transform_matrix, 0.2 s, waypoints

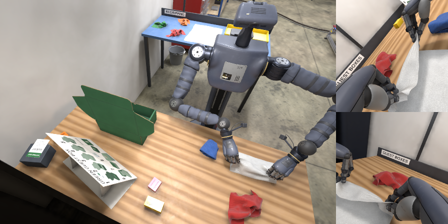R 504 136 79, 17 47 -86, 95 16 27, 0, tips 15 46 123, 23 54 127, 2 47 125, -12 47 122, -27 49 110. L 511 318 65, 12 -10 -99, -75 64 -15, 0, tips 15 -39 125, 21 -52 126, 2 -50 127, -13 -47 122, -28 -49 109. Base. Camera 1003 -134 962, -62 -18 -76, -30 95 2
right matrix: -0.268 0.948 0.170 0.504 0.867 0.160 0.472 0.136 0.420 0.274 -0.865 0.079; gripper: 0.000; thumb: 0.015 0.046 0.123; index: 0.023 0.054 0.127; middle: 0.002 0.047 0.125; ring: -0.012 0.047 0.122; little: -0.027 0.049 0.110
left matrix: -0.647 -0.754 0.116 0.511 -0.762 0.640 -0.098 0.318 -0.001 -0.152 -0.988 0.065; gripper: 0.000; thumb: 0.015 -0.039 0.125; index: 0.021 -0.052 0.126; middle: 0.002 -0.050 0.127; ring: -0.013 -0.047 0.122; little: -0.028 -0.049 0.109
base: 0.000 0.000 0.000

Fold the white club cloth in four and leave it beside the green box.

right matrix: -0.278 0.937 0.212 0.487 0.877 0.158 0.455 0.136 0.393 0.312 -0.865 0.073; thumb: 0.020 0.078 0.105; index: 0.019 0.029 0.115; middle: 0.005 0.037 0.120
left matrix: -0.648 -0.751 0.126 0.500 -0.762 0.640 -0.103 0.317 -0.003 -0.162 -0.987 0.061; thumb: 0.020 -0.078 0.104; index: 0.019 -0.029 0.115; middle: 0.005 -0.036 0.119
